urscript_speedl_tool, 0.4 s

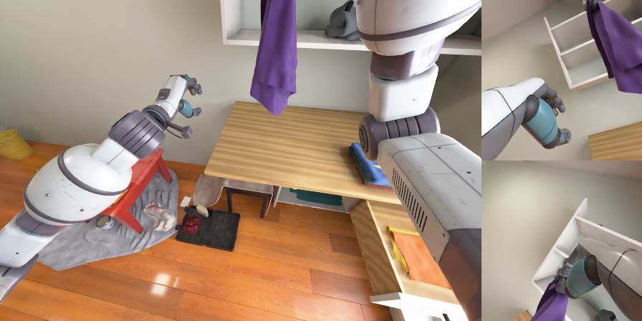R 72 -78 528, -20 77 61, -23 -64 73, 0, tips 20 46 154, 31 61 154, 7 61 153. L -149 252 524, 28 58 76, 5 78 -62, 40, tips 21 -27 153, 30 -88 155, 6 -89 154. Base. Head 0 46. Camera 1353, 0 72 69, 100 0 0

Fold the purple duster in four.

speedl(in_tool([0.000, 0.000, 0.000, 0.00, 0.00, 0.00]), a=5) # right
rq_move(255) # right
set_thumb([0.000, 0.000, 0.000]) # right
set_index([0.000, 0.000, 0.000]) # right
set_middle([0.000, 0.000, 0.000]) # right
speedl(in_tool([0.000, 0.000, 0.000, 0.00, 0.00, 0.00]), a=5) # left
rq_move(168) # left
set_thumb([0.000, 0.000, 0.000]) # left
set_index([0.000, 0.000, 0.000]) # left
set_middle([0.000, 0.000, 0.000]) # left
set_base([-0.071, 0.100, 0.175])
set_head([0.00, 0.00])
